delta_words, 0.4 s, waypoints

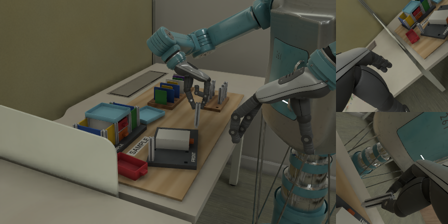R 99 365 888, 5 96 -28, 99 -9 -13, 1, tips 14 35 124, 16 57 125, 7 45 63. L 183 256 469, 1 100 0, 91 -1 -40, 96, tips 15 12 123, 21 -106 124, 4 -106 125. Base. Camera 1278, 1 40 92, 100 -2 0

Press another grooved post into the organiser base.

R left 32 down 26 near 86 tipaway 0 close 1t507534483i506468482m500500500 L right 0 ccw 1 B500500500
